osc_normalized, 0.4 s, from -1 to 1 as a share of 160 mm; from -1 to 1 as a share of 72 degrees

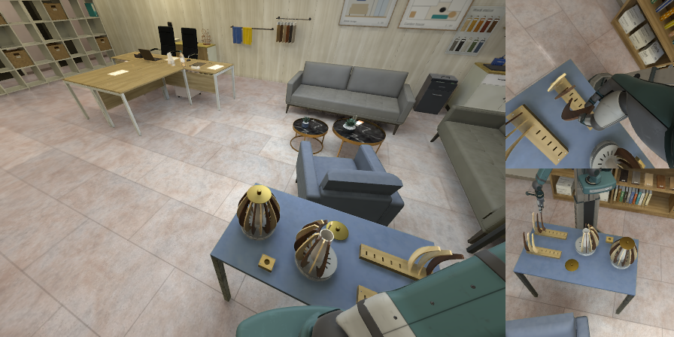R 173 -496 1111, 57 -20 -80, -75 26 -60, 6, tips 15 32 124, 16 62 125, 7 44 64. Base. Camera 23 168 1820, 75 -4 -66, -6 -100 0

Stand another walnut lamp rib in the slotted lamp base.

[0.213, 0.177, 0.010, -0.001, 0.001, 0.453, 1.00, 0.000, 0.000, 0.000, 0.000, 0.000, 0.000, 0.000, 0.007, -0.002, 0.000, 0.000, 0.000]
